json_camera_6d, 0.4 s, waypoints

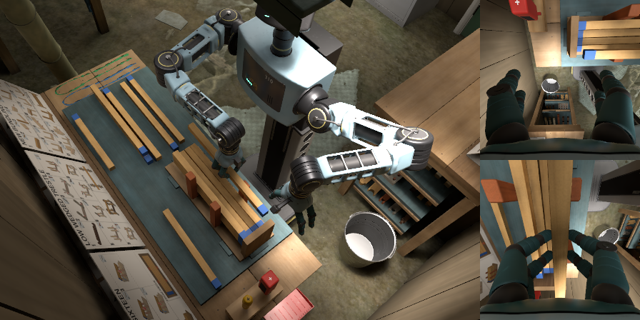R -39 29 1327, -5 49 87, 78 -53 33, 19, tips 19 -17 130, 19 18 131, -19 17 131, -19 -18 131. L 146 141 1130, -5 50 87, -60 -71 37, 112, tips 19 66 131, 19 -66 131, -19 -66 131, -19 66 131. Base. Camera 1414, 5 -49 -87
{"right": {"position": [-0.039, 0.029, 1.327], "rotation": [-0.621, -0.697, 0.357, 0.782, -0.526, 0.334], "gripper": 0.019, "thumb": [0.019, -0.017, 0.130], "index": [0.019, 0.018, 0.131], "middle": [-0.019, 0.017, 0.131], "ring": [-0.019, -0.018, 0.131]}, "left": {"position": [0.146, 0.141, 1.130], "rotation": [-0.802, 0.497, -0.331, -0.595, -0.712, 0.373], "gripper": 0.112, "thumb": [0.019, 0.066, 0.131], "index": [0.019, -0.066, 0.131], "middle": [-0.019, -0.066, 0.131], "ring": [-0.019, 0.066, 0.131]}, "base": [0.000, 0.000, 0.000]}

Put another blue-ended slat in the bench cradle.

{"right": {"position": [-0.048, 0.042, 1.328], "rotation": [-0.622, -0.696, 0.360, 0.782, -0.521, 0.343], "gripper": 0.004, "thumb": [0.019, -0.007, 0.127], "index": [0.019, 0.003, 0.125], "middle": [-0.019, 0.002, 0.125], "ring": [-0.019, -0.003, 0.125]}, "left": {"position": [0.146, 0.141, 1.130], "rotation": [-0.802, 0.497, -0.331, -0.595, -0.712, 0.372], "gripper": 0.112, "thumb": [0.019, 0.066, 0.131], "index": [0.019, -0.066, 0.131], "middle": [-0.019, -0.066, 0.131], "ring": [-0.019, 0.066, 0.131]}, "base": [0.000, 0.000, 0.000]}
